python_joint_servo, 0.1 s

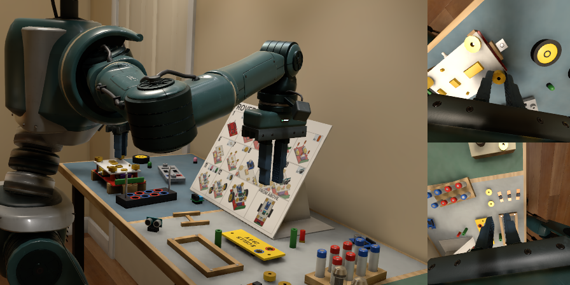R joints 114 102 -100 128 -85 103 -68, 280 -420 220, 0 0 -100, -100 -10 0, 19. L joints 92 95 -111 126 -102 74 -15, 293 399 80, 0 0 -100, 74 68 0, 23. Torso joints 404. Base. Camera -279 -1185 471, 49 85 -20, 87 -49 5
right.servo_j([1.984, 1.778, -1.747, 2.236, -1.492, 1.800, -1.193])
right.gripper.move(0.019)
left.servo_j([1.599, 1.665, -1.939, 2.206, -1.777, 1.297, -0.256])
left.gripper.move(0.023)
torso.move(0.404)
base.move(0.000, 0.000, 0.000)

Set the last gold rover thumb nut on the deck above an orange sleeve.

right.servo_j([1.971, 1.776, -1.731, 2.236, -1.488, 1.800, -1.191])
left.servo_j([1.647, 1.666, -1.984, 2.203, -1.777, 1.305, -0.785])
left.gripper.move(0.000)
torso.move(0.403)
